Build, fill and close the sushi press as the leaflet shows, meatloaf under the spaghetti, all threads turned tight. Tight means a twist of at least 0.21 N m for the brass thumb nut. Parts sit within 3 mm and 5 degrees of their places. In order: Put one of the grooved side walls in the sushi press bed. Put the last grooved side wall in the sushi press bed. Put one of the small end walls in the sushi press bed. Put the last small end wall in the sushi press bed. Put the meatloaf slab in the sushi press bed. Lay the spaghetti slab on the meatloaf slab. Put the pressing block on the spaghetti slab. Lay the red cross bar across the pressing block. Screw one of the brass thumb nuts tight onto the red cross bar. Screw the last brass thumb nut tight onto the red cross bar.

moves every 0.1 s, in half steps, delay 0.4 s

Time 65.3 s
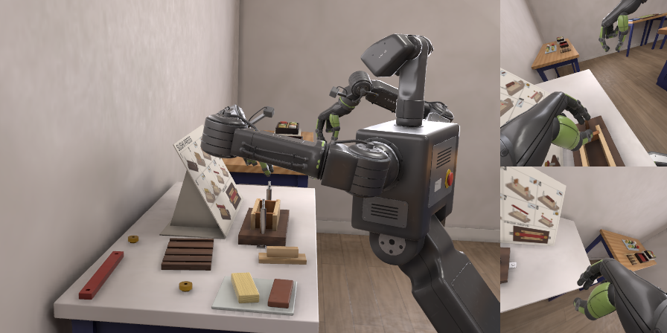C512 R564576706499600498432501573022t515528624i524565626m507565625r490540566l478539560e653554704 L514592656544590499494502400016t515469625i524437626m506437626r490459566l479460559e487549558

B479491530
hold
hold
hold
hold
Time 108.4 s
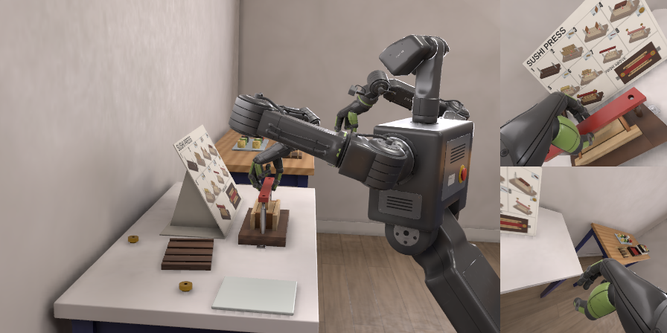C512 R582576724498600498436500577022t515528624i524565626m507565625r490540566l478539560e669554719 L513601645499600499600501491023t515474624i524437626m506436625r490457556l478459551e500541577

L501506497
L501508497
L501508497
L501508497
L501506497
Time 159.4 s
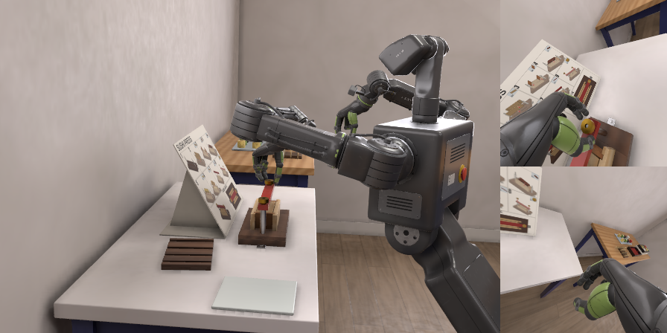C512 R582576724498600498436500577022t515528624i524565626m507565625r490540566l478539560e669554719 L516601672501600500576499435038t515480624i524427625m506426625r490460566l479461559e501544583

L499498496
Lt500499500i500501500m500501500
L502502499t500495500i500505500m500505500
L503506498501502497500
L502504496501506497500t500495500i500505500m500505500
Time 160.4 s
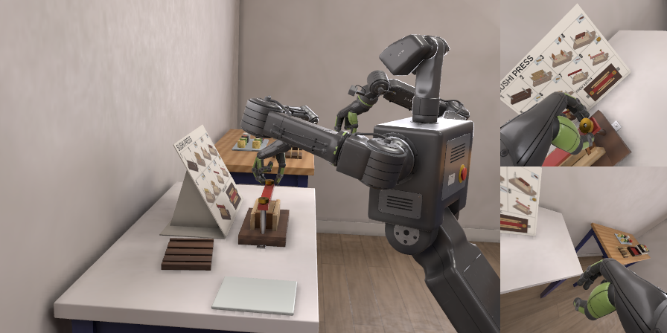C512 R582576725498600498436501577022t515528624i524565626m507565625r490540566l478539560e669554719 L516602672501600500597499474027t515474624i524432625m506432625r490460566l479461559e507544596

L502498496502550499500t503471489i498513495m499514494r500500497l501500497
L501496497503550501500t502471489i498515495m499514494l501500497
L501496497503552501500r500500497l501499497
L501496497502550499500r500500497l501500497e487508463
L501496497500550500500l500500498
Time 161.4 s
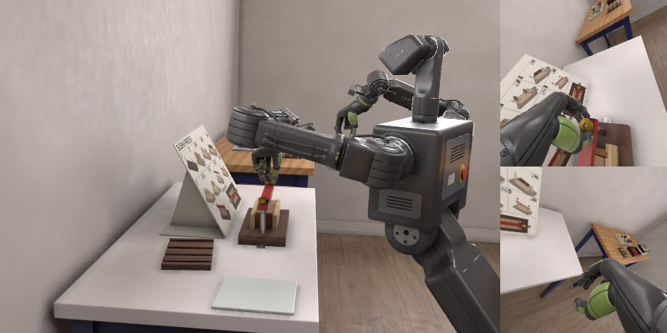C512 R582576724498600498436501577022t515528624i524565626m507565625r490540566l478539560e670554719 L516602672501600499543499410021t516471624i524435625m505435625r491460560l479461554e498547578

L502496496500552500500
L502496496500552500500t497472489m500512495r500499499l500499499
L503496498501544502500e500514507
L504496495503530501500
L504496495500522500500t494472489r500498499
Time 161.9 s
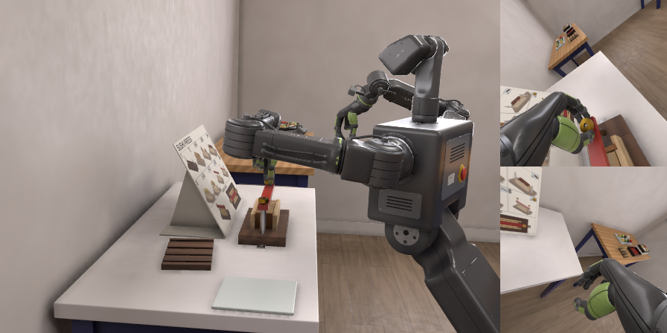C512 R582576724498600498436501577022t515528624i524565626m507565625r490540566l478539560e670554719 L516602671501600500497500400021t519471624i524435625m506436625r490459557l479459552e496553573

L504496495500520500500
L501498497502496499500t492472489
hold
hold
hold
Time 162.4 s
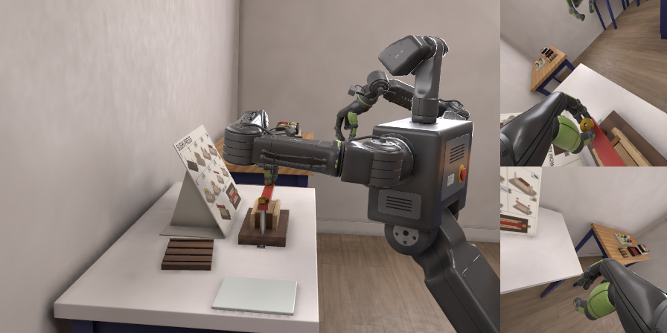C512 R582576725498600498436500577022t515528624i524565626m507565625r490540566l478539560e670554719 L516602672501600500467500406020t520471624i524435625m505437625r490457556l478459551e496557574

Lt492472489
L501496497499504503500
L502496496499516503500
L505496497499528503500
L504496495498532501500t491472489
L501498497500496500500
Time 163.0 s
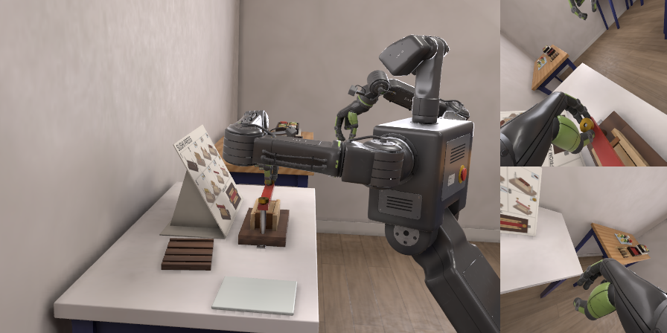C512 R582576724498600498436500577022t515528624i524565626m507565625r490540566l478539560e670554719 L516602672502600501471501404020t519471624i524435625m505436625r490457556l478459551e496557574

hold
hold
hold
hold
L501496497t496478492i498513496m501510496
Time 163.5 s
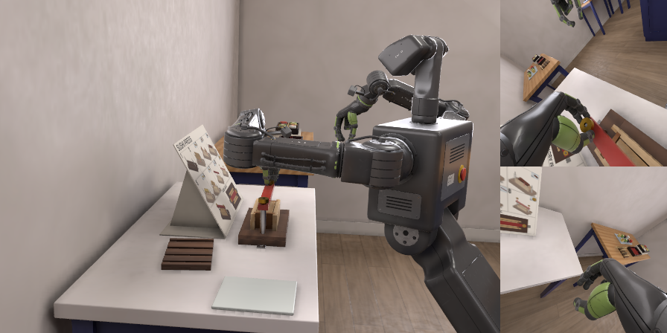C512 R582576725498600498436501577022t515528624i524565626m507565625r490540566l478539560e669554719 L516602672500600500461500408021t518471624i524435625m505437625r490457556l478459551e496559575

L501494497t497491498i499505499m501504499
L501492497t500501500i500499500m500499500
L501490497t500503500i500497500m499497500
L502476496t499504500i500495500m499495500
L503458493t499514500i500486500m500485500r500501502l501502502
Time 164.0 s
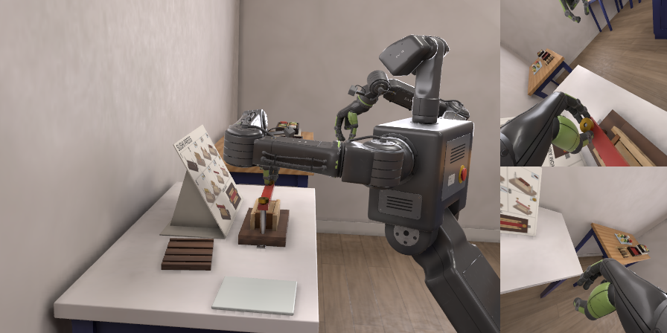C512 R582576724498600498436500577022t515528624i524565626m507565625r490540566l478539560e669554719 L516602671500600500464500407021t516471624i524435625m505436625r490457556l478459551e496558575

L508432490t499512500i500489500m501488500r500502506l500502505
L512414489t499508500r500502504l500501504e506456498
L515412487i499499500r500503504l500499504e508452497
L514422485m501500500r500502504l501500504e507462500
L511442488l501501504e506472498
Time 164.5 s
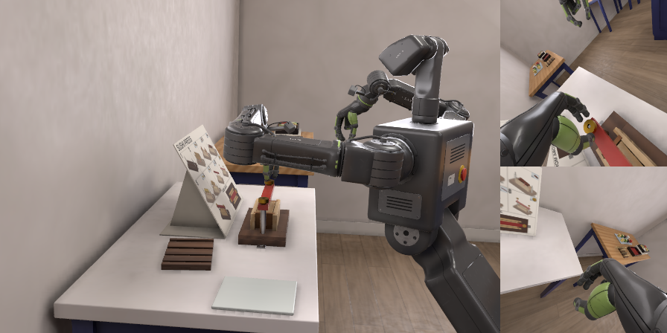C512 R582576724498600498436500577022t515528624i524565626m507565625r490540566l478539560e669554719 L516597671500600500463500407035t516478624i524427626m505428626r490457556l478459551e496556575

L509462492
L504480495r500499501
L502492496r500499501
Lr500499501
hold
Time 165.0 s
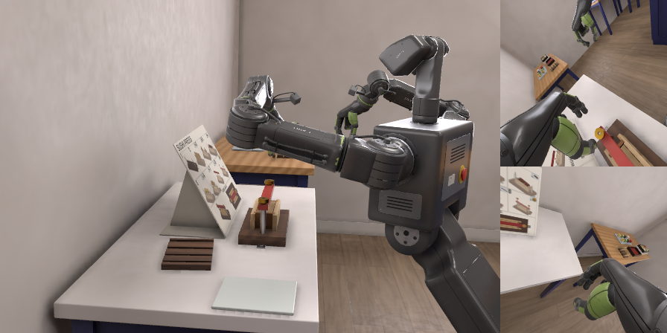C512 R582576724498600498436500577022t515528624i524565626m507565625r490540566l478539560e669554719 L519577669500600500463500407051t515486624i523421626m506421625r490461564l479461558e498546574

Lr500500501
hold
hold
hold
hold
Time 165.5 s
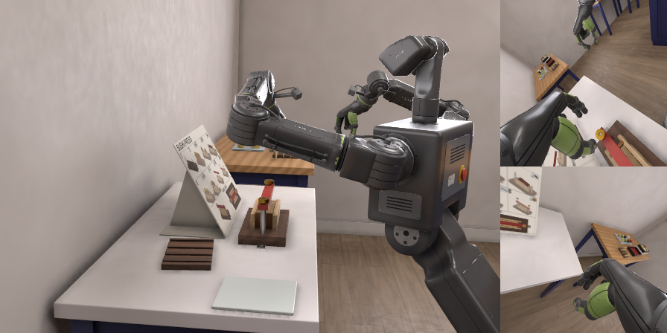C512 R582576724498600498436501577022t515528624i524565626m507565625r490540566l478539560e669554719 L520574668500600500463500407051t515486624i523421626m506421625r490460565l479461559e498544574

hold
hold
hold
hold
hold
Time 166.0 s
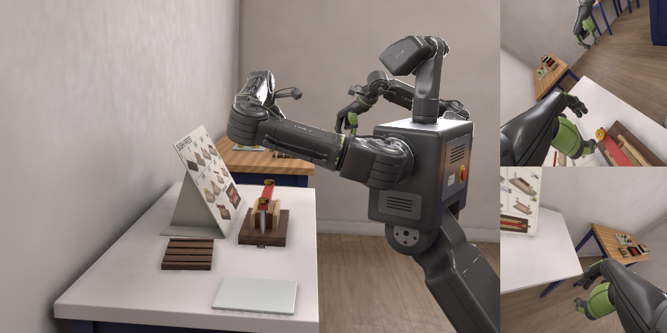C512 R582576724498600498436500577022t515528624i524565626m507565625r490540566l478539560e669554719 L520574668500600500463500407051t515486624i523421626m506421625r490460566l479461559e498544574

done
